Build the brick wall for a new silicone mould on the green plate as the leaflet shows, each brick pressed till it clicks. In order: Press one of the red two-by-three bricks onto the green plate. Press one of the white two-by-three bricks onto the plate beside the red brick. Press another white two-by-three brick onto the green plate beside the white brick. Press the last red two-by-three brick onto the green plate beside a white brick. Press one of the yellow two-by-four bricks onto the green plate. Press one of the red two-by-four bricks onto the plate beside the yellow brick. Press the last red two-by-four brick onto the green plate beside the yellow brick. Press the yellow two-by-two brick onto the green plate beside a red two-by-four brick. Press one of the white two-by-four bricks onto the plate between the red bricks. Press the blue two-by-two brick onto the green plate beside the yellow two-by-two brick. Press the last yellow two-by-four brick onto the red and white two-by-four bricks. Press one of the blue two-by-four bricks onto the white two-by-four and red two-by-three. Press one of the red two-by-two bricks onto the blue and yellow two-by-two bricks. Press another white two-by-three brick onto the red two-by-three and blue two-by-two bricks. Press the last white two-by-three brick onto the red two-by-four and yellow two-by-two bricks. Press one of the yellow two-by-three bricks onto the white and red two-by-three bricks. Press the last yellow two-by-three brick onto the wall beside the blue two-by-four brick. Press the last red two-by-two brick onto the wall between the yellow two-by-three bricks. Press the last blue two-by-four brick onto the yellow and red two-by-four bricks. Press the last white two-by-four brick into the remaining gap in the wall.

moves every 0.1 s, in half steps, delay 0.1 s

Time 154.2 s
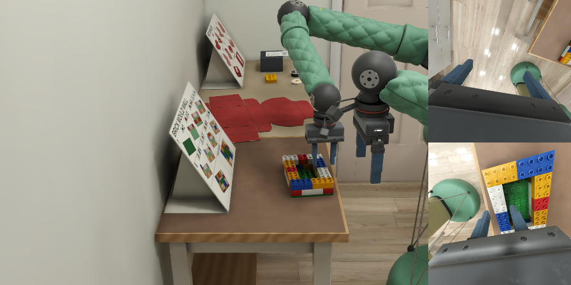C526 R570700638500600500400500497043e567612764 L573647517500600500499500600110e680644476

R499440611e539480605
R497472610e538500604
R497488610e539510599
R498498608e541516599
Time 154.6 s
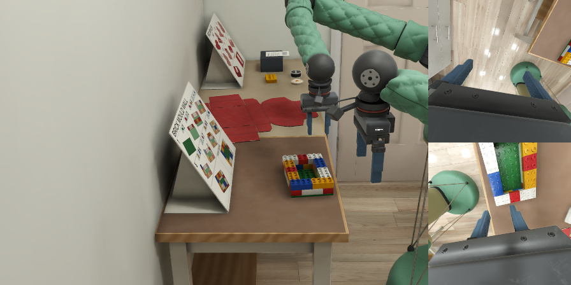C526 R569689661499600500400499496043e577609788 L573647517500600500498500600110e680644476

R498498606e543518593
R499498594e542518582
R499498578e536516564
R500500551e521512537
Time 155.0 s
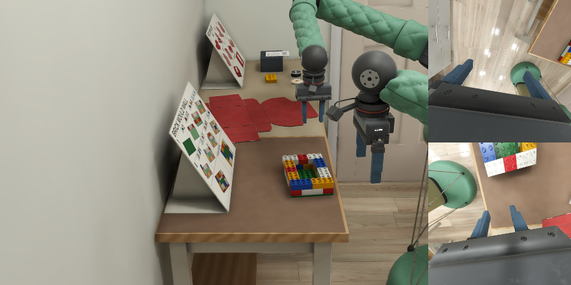C526 R568689681500600500400500496043e587612806 L573647517500600500498500600110e680644476

R500498526
R503498510
R502498504
hold
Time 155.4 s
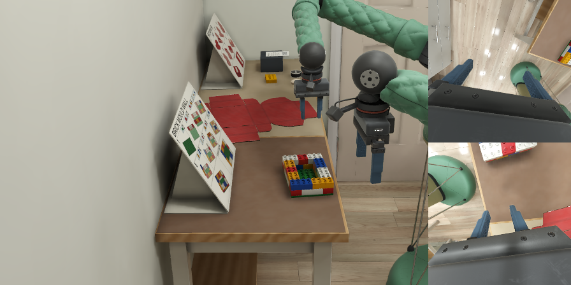C526 R568689686500600500400500497043e588613809 L573647517500600500498500600110e680644476

hold
hold
hold
hold
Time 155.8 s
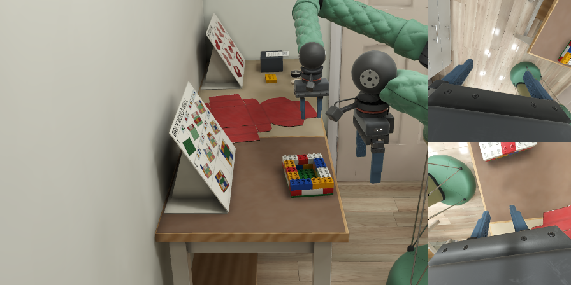C526 R568689687500600500400500497043e589613809 L573647517500600500499500600110e680644476

hold
hold
hold
hold
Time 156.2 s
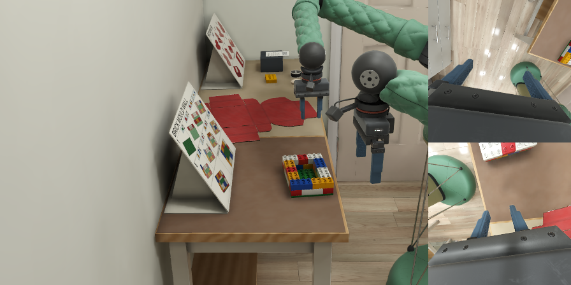C526 R568689686500600500400500497043e588613809 L573647517500600500498500600110e680644476

hold
hold
hold
hold
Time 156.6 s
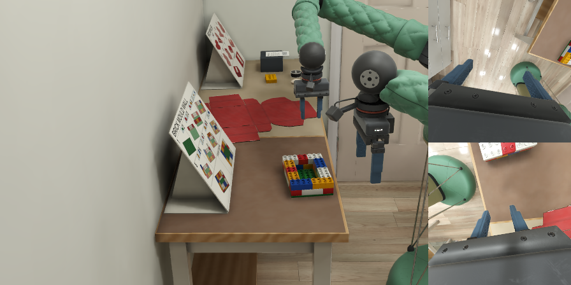C526 R568689686500600500400500497043e588613809 L573647517500600500498500600110e680644476

done
